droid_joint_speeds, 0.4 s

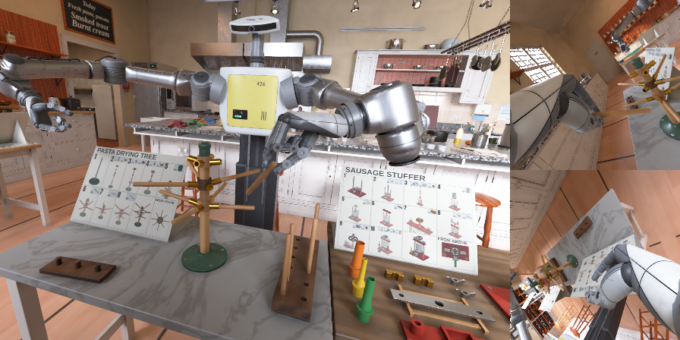R joints 46 93 -54 66 152 -97 52, 485 -552 379, -23 97 -3, 32 4 -95, 13, tips 15 30 134, 17 71 136, 7 47 80, -11 43 71. L joints 57 59 -57 72 -33 56 97, 695 189 356, 13 -49 -86, -16 85 -51, 0, tips 17 -39 134, 17 -61 135, 7 -49 68, -11 -47 60. Torso joints 794. Base. Camera 1145 251 471, -94 -20 -27, -23 97 6

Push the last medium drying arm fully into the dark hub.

[0.00, 0.00, 0.00, 0.00, 0.00, 0.00, 0.00, 0.87, 0.000, 0.000, 0.000, 0.000, 0.000, 0.000, 0.000, 0.000, 0.000, 0.000, 0.000, 0.000, -0.27, -0.46, 0.08, -0.36, 0.47, 0.11, 0.03, 1.00, 0.000, 0.000, 0.000, 0.000, 0.000, 0.000, 0.000, 0.000, 0.000, 0.000, 0.000, 0.000, 0.000, 0.000, 0.000, 0.000]
